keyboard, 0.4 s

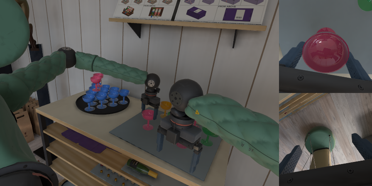R 134 376 429, 0 100 0, 72 0 -69, 110. L 87 496 917, -1 100 0, 68 0 -73, 86. Base. Camera 611, 2 37 93, 100 -6 0

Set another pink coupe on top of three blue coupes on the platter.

L> a32 r55 w43 e2 x4
